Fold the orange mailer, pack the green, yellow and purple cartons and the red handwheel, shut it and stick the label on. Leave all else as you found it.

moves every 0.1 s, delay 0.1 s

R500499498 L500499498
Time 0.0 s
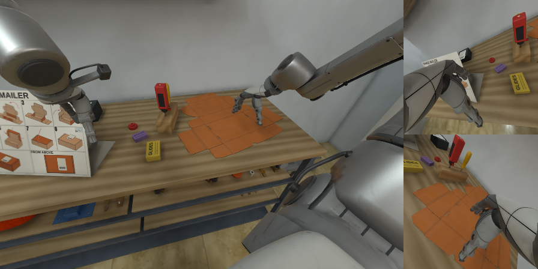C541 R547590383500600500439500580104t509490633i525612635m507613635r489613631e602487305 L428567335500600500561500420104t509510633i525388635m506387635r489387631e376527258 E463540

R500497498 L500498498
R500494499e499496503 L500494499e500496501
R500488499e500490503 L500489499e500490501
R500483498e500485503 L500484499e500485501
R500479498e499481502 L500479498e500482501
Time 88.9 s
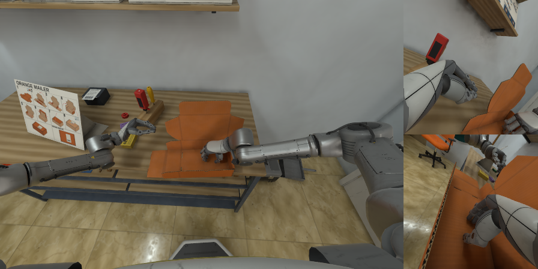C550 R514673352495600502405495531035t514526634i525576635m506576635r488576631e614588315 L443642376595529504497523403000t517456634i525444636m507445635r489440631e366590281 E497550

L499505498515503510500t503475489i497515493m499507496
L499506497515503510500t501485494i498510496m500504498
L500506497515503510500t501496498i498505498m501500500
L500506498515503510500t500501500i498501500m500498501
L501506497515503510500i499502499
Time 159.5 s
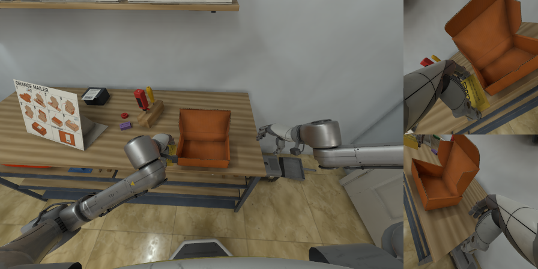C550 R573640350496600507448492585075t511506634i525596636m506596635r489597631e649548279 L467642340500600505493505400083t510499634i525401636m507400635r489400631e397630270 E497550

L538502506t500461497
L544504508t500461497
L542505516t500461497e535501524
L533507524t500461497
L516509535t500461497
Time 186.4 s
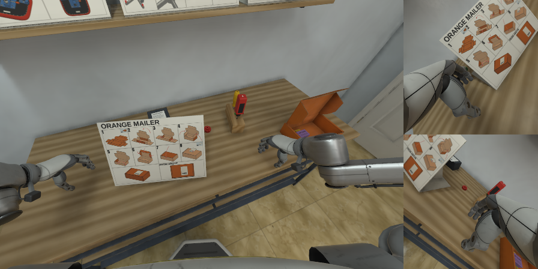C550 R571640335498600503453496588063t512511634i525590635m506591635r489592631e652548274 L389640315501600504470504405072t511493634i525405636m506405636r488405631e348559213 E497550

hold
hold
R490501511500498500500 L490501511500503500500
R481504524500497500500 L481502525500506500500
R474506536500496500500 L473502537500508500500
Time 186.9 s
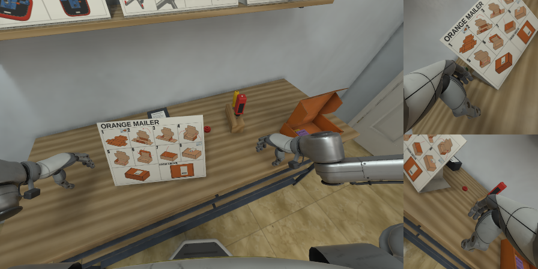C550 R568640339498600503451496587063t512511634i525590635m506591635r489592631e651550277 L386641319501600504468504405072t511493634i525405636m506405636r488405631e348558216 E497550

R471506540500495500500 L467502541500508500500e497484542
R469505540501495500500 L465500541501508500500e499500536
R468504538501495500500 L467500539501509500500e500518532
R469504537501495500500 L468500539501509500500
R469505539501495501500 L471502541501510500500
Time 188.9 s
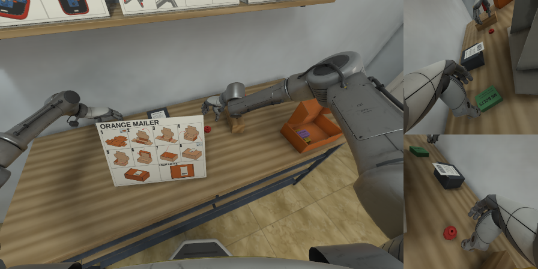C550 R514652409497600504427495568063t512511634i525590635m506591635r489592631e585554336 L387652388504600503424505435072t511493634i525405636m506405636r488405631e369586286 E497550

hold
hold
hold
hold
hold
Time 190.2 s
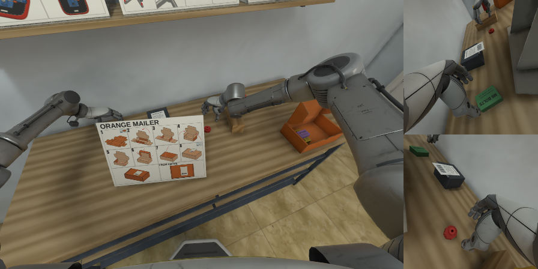C550 R514652409497600504427495569063t512511634i525590635m506591635r489592631e586555335 L387652388504600503424505435072t511493634i525405636m506405636r488405631e369586286 E497550

R492522491 L507521495
R491529491 L508529494500498500500
R492529493 L507529495
R495526494 L505525497
R499522496 L502520498
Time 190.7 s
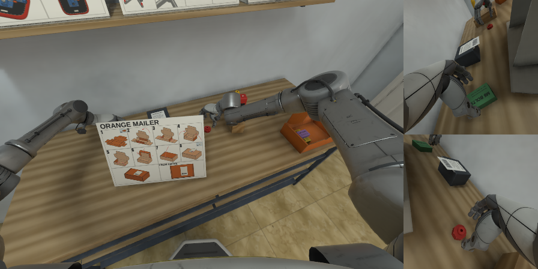C550 R510664406497600503427495568063t512511634i525590635m506591635r489592631e584567334 L389663386504600503426505433072t511493634i525405636m506405636r488405631e371592285 E497550

R501520498 L502519498
R501518498 L502517498
R501510498 L501510499
hold
hold
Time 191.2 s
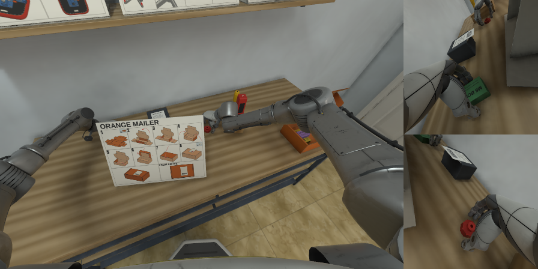C550 R510674405497600504427495568064t512511634i525590635m506591635r489592631e581576333 L390673386504600503426505433072t511493634i525405636m506405636r488405631e376597287 E497550

Rt500502500i500498500m500498500r500498500 Lt500498500m500502500r500502500
Rt501505500i500495500m500495500r500495500 Lt501495500i500504500m500505500r500505500
Ri500495500m500495500r500495500 Lt501495500
Rt501504500i500495500m500495500r500495500 Lt501496500m500505500r500505500
Rt501504500i500495500m500495500r500495500 Lt501496500i500504500m500506500r500505500
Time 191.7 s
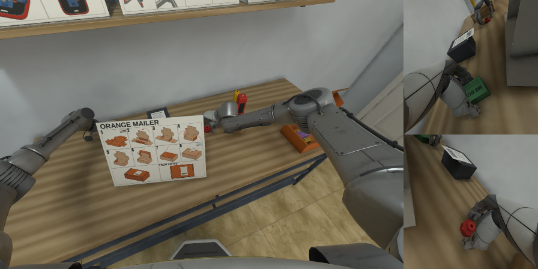C550 R510674405497600504427495568056t513515634i525586635m506587635r489587631e582576333 L390673386504600503426505433064t512489634i525408636m506409636r489409631e375597287 E497550

Rt501504500i500495500m500495500r500495500 Lt501496500i500504500r500505500
Rt501504500i500495500m500495500r500495500 Lt501496500i500504499m500506499r500505500
Rt501504500i500495500m500495500r500495500 Lt501496500i500505499m500506499r500505500
Rt501504500i500495500m500495500r500495500 Lt501496500i500505500m500506500r500505500
Rt501504500i500495500m500495500r500495500 Lt501496500i500505500m500505500r500505500
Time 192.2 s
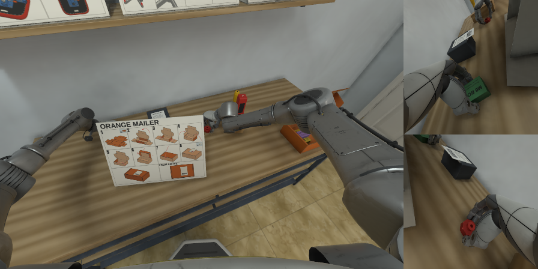C550 R510674405497600504427495568042t514520634i525578635m506579635r489580631e582576333 L390673386504600503426505433051t513483634i525414635m506418635r489416631e375597287 E497550

Rt501504500i500495500m500495500r500495500 Lt500501500i500504500m500499500r500505500
Rt500499500i500495500m500495500r500495500 Li500505500r500501500
Rt500506499i500497499m500498499r500495500 Lr500499500
Rt502521495i499491497m500496498 Lt500498500i500499500m500501500r500501500
Rt504534490i498485495m500493497 Lt501484498i499505499m500505499r500503499
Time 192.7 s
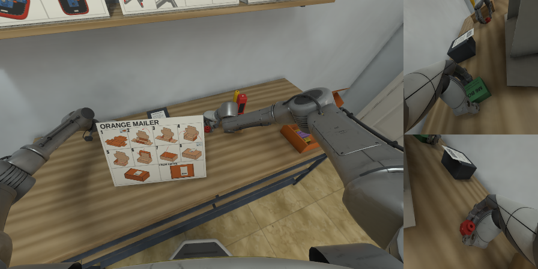C550 R510674405497600504427495568035t514522634i525573635m506574635r489571631e582576333 L390673386504600503426505433049t513485634i525420635m506418635r489420632e375597287 E497550

Rt503535488i498482494m500491496 Lt503471494i499513497m500509498r500504499
Rt503534489i498479494m500488496r500499500 Lt503463490i498519495m500510497r500506499
Rt503533489i498479493r500498500 Lt503465490i498519495m500510497r500506499
Rt503533489 Lt503464490i498521495m500512497
Rt503533488 Lt503465490
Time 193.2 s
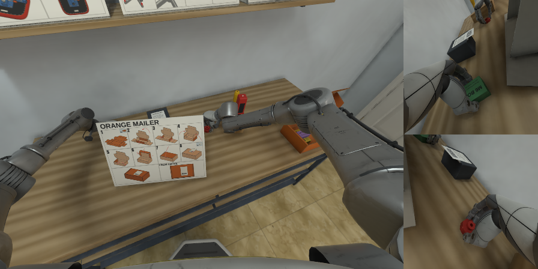C550 R510674405497600504427495568032t515526634i526574635m507574635r489569631e582576333 L390673386504600503426505433044t513481634i525420635m506420635r488420631e375597287 E497550

Rt503533488 Lt503464490r500506499
Rt503533488 Lt503464489
Rt503533488 Lt503464489
Rt503533488 Lt503464489
Rt503533489 L502497498t503464490
Rt503533489 Lt503464490
Rt503533488 L501498499t503464490
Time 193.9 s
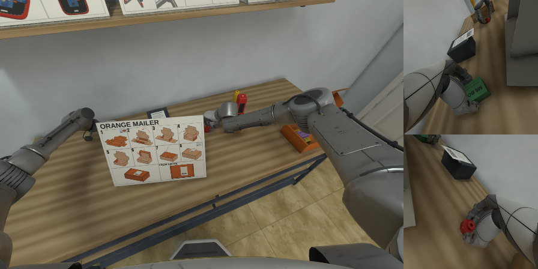C550 R510674405497600504427495568032t515526634i526574635m507574635r489568631e582576333 L390673386504600503426505433044t513481634i525421635m507421635r488421631e375597286 E497550

Rt503533488 Lt503464489
Rt503533488 Lt503464489
R501491498t503533488 L501489499t503464489
R501475498t503533488e500477506 L501472499t502464489
R504462494t503533488 L496458495500499500500t502464490
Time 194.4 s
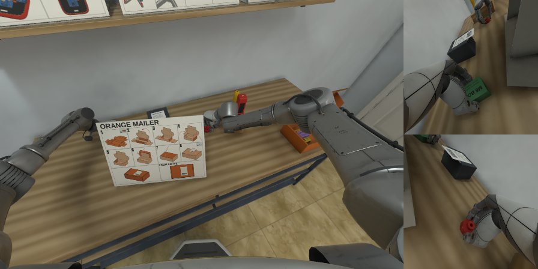C550 R510673405497600504427495568032t515526634i526574635m507574635r489568631e582575332 L390672386504600503426505433044t513481634i525421635m507421635r488421631e375597286 E497550

R509456488500501500500t503533488 L489453489500498500500t502464490e479476488
R518463478499503501500t503533488i496479493 L478459482500497500500t502464489e477477483
R528475468499505501500t503533488 L466470476500496500500t502464489e479482477
R534486461499506500500t503533488 L459481470500495499500t502464489e480485473
R536490459499506500500t503533488 L457484469500494499500t502464489
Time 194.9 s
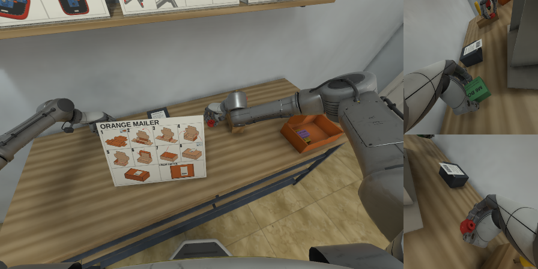C550 R517654398496600504431494572032t515526634i525574635m506574635r489568631e599564330 L381652380503600504429505430044t513481634i525421635m507421635r488421631e363585276 E497550

R536491459499506500500t503533488 L459484465500493500500t502464489
R536491460499506500500t503533488 L466484460500493500500t502464489
R536491460499506500500t503533488 L480485454499491500500t502464489
R536492459498506500500t503533489e535491471 L497487450499489500500t502464489
R537492459498506500500t503533489e532490470 L514490449499488500500t502464489
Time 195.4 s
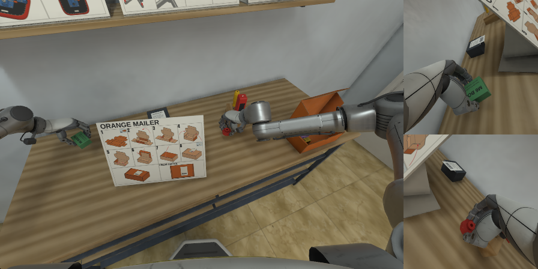C550 R536649377497600505439495579032t515526634i524574635m506574635r489568631e624564314 L362645360503600504439505421044t513481634i525421635m507421635r488421631e352574255 E497550

R537492460499506500500t503533488e531489468 L527493452499489500500t502464489
R537492460499506500500t503533488e529489466 L534495456499490500500t502464489i499520495
R536492460499506499500t503533488 L538496457499490500500t502464489
R536491460499506499500t503533488 L539496457499490499500t501464489
R536491460499506500500t502533488 L540497457500491499500t501464489
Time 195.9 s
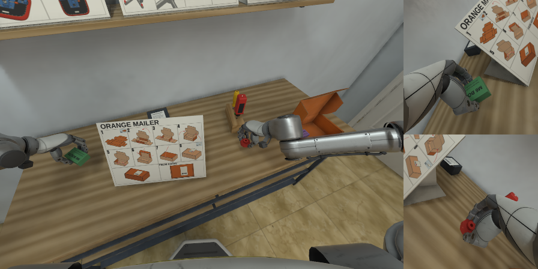C550 R554644357498600504449495586032t515526634i524574635m506574635r489568631e641559296 L374641336501600504456504410044t513481634i525421635m507421635r488421631e346553235 E497550

R534491462499506500500t502533488 L537497459500491499500t501464489m499511497e502519462
R530493466499505500500t502533488 L531497464500492499500t501464489
R521495476499503500500t502533488 L520497475500494500500t501464489
R510498489t502533488 L509499489t501464489
R503500498t502533488 L501500498499499500500t501464489
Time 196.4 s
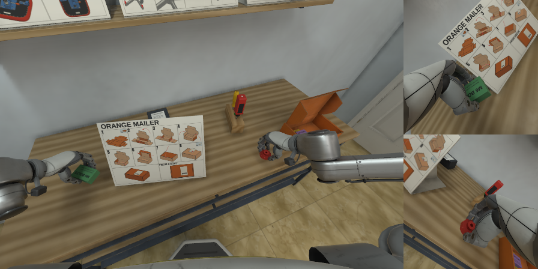C550 R570640340498600504457495590032t515526634i524574635m506574635r489568631e651551277 L391640318501600504470504405044t513481634i526421635m506421635r488421631e347559218 E497550

Rt502533488 Lt501464489
Rt502533488 L499499500t501464489
Rt502533488 Lt501464489
Rt502533488 Lt501464489
Rt502533488 Lt501464489
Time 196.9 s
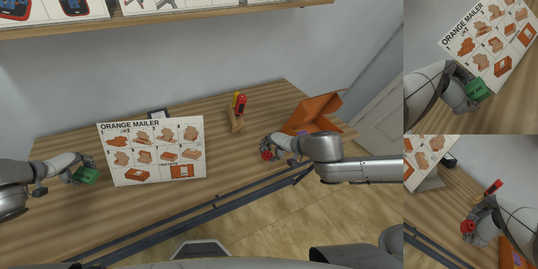C550 R571640339498600503457496590032t515526634i524574635m506574635r489568631e651550275 L392640317501600503471503404044t513481634i526421635m506421635r488421631e348560217 E497550

Rt502533488 Lt501464489
Rt502533488 Lt501464489
Rt501533488 Lt501464489
Rt501533488 Lt501464489
Rt501533488 Lt501464489r501506499
R500499500t501533488 L500499498t501464489
Rt501533488 Lt501464489
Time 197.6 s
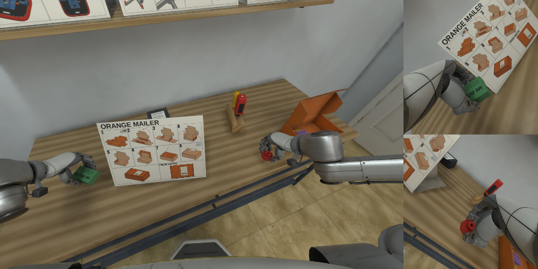C550 R571640339498600503457496590032t515526634i524574635m506574635r489568631e651550275 L392640317501600503471503404044t513481634i526421635m506421635r489421631e348560217 E497550

Rt501533488 L500499499t501464489
Rt501533488i498479493 Lt501464489
Rt501533488 Lt501464489
Rt501533488 Lt501464489
Rt501533488 Lt501464489 B500497501
Rt501533488 Lt501464489 B499493502
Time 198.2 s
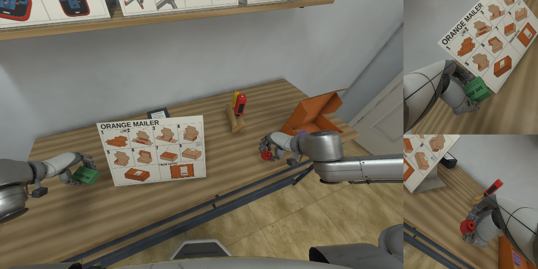C550 R571640339498600503457496590032t515526634i525574635m506574635r489568631e652551276 L392640317501600503471503404044t513481634i526421635m506421635r489421631e348560217 E497550

Rt501533488 Lt501464489 B499487503
Rt501533488 Lt501464489 B499481504
Rt500533488 Lt501464489 B499476505
Rt500533488 Lt501464489 B498471506
Rt500533488 Lt501464489 B497465507
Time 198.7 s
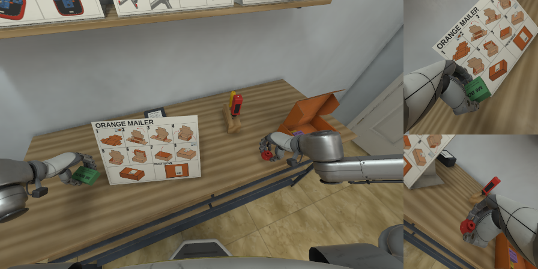C550 R571640339498600503457496590032t515526634i525574635m506574635r489568631e650550275 L392640317501600503471503404044t513481634i526421635m506421635r489421632e346560217 E497550

Rt500533488 Lt501464489 B497461508
Rt500533488 Lt501464489m500511497 B498456510
Rt500533488 Lt501464489 B497452511
Rt500533488 Lt501464489 B497447511
Rt500533488 Lt501464489 B497444512
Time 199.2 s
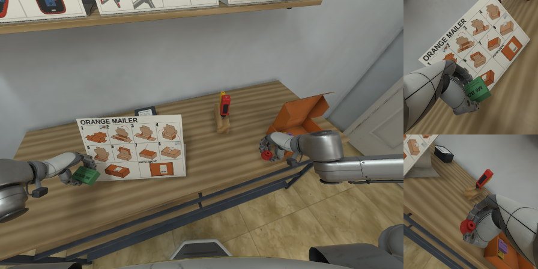C550 R571640339498600503457496590032t515526634i525574635m506574635r489568631e649550275 L392640317501600503471503404044t513481634i526421635m507421635r489421632e345560217 E497550

Rt500533488 Lt501464489 B496440513
Rt500533488 Lt501464489 B496437514
Rt500533488 Lt501464489 B496433514
Rt500533488 Lt501464489 B496431515
Rt500533488 Lt501464489 B496429516
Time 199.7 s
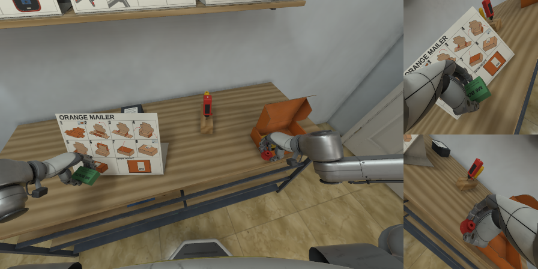C550 R571640339498600503457496590032t515526634i525574635m506574635r489568631e651551276 L392640317501600503471503404044t513481634i526421635m507421635r489421632e348560217 E497550

Rt500533488 Lt501464489 B496428516
Rt500533488 Lt501464489 B496426516
Rt499533488 Lt501464489r499506499 B496425516
Rt499533488 Lt501464489 B496424516
Rt499533488 Lt501464489 B495424516
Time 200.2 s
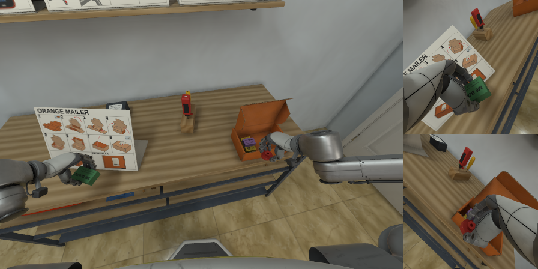C550 R571640339498600503457496590032t515526634i525574635m506574635r489568631e651551276 L392640317501600503471503404044t513481634i526421635m507421635r489421632e348560217 E497550

Rt499533488 Lt501464489 B495425517
Rt499533488 Lt501464489 B496426517
Rt499533488 Lt501464489 B496426516
Rt499532488 Lt501464489 B496428515
Rt499532488 Lt501464489 B496430515
